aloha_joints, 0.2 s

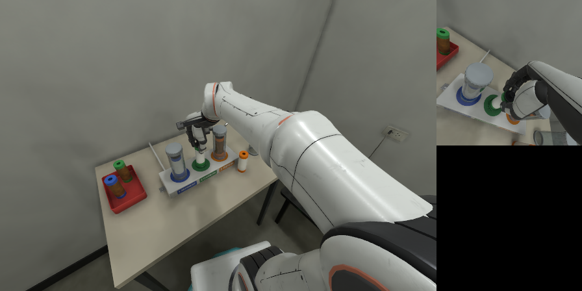R joints -3 -17 120 -2 46 -28, 529 70 155, 0 1 -100, 97 23 0, 29, tips 23 40 176, 35 90 177, 8 91 176, -15 61 79, -31 60 72. Torso joints 315. Camera 20 133 609, 72 -21 -67, -28 -96 0
[-0.048, -0.289, 2.103, -0.032, 0.808, -0.488, 0.22, 0.023, 0.040, 0.176, 0.035, 0.090, 0.177, 0.008, 0.091, 0.176, -0.015, 0.061, 0.079, -0.031, 0.060, 0.072, 0.315]

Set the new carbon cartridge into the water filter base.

[-0.049, -0.282, 2.120, -0.033, 0.792, -0.484, 0.11, 0.025, 0.078, 0.162, 0.031, 0.072, 0.172, 0.008, 0.075, 0.171, -0.015, 0.061, 0.079, -0.031, 0.060, 0.072, 0.315]
